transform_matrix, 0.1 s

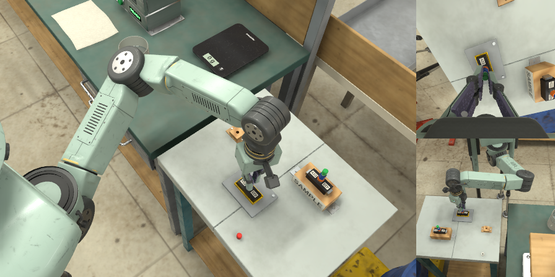R 560 -285 82, 1 0 -100, 82 -58 1, 10. Base. Camera 181 -420 884, 43 30 -85, 59 -81 1
matrix: 0.576 0.818 0.009 0.560 0.818 -0.576 -0.003 -0.285 0.003 0.009 -1.000 0.082; gripper: 0.010
base: 0.000 0.000 0.000

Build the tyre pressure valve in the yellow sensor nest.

matrix: 0.892 0.452 -0.005 0.560 0.452 -0.892 -0.002 -0.285 -0.005 0.000 -1.000 0.082; gripper: 0.007
